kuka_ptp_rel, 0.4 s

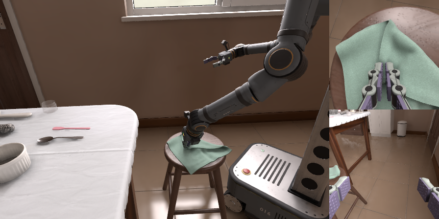R joints 7 10 70 89 -63 86, 548 -95 718, 46 85 -26, 87 -48 -5, 106. L joints -13 25 60 74 -35 101, 355 365 475, 44 -26 -86, -52 -85 -1, 4. Torso joints 644. Camera -100 970 1054, 62 -63 -46, -73 -68 -4

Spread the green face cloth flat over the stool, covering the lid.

R: PTP_REL {A1 -0.06, A2 0.03, A3 0.07, A4 0.05, A5 0.00, A6 -0.01}
L: PTP_REL {A1 -5.79, A2 1.95, A3 11.89, A4 -6.76, A5 -0.73, A6 11.75}
L: GRIP(6.2)
